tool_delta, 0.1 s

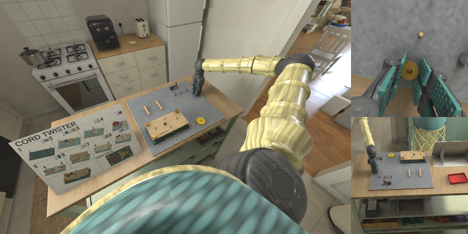R 168 659 812, 0 100 -1, -50 0 86, 23. Base. Head -36 50. Camera 1593, 0 76 65, 100 0 0

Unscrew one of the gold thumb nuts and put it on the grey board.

R498501502500500500478 B500500500
